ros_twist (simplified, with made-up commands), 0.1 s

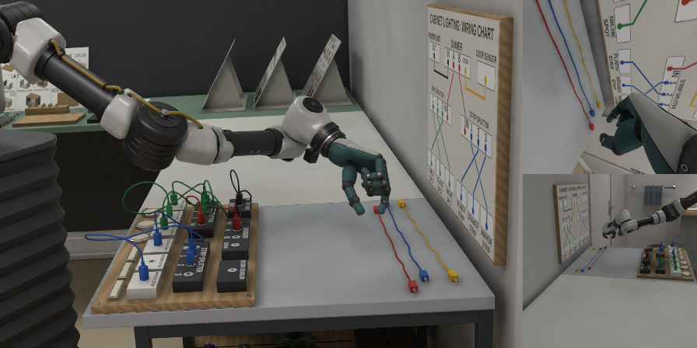R 286 -768 934, -58 -38 -72, 58 -82 -3, 12, tips 15 28 124, 16 66 125, 6 43 74, -10 40 66, -21 39 60. Base. Camera -962 -1305 1363, 82 51 -25, 51 -86 -6

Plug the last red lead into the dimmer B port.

twist: {linear: {x: -0.006, y: 0.003, z: 0.005}, angular: {x: 0.00, y: 0.00, z: 0.00}}
gripper: {position: 0.012}
thumb: {thumb_x: 0.000, thumb_y: 0.000, thumb_z: 0.000}
index: {index_x: 0.000, index_y: 0.000, index_z: 0.000}
middle: {middle_x: 0.000, middle_y: 0.000, middle_z: 0.000}
ring: {ring_x: 0.000, ring_y: 0.000, ring_z: 0.000}
little: {little_x: 0.000, little_y: 0.000, little_z: 0.000}
cmd_vel: {linear: {x: -0.053, y: -0.140}, angular: {z: 0.00}}
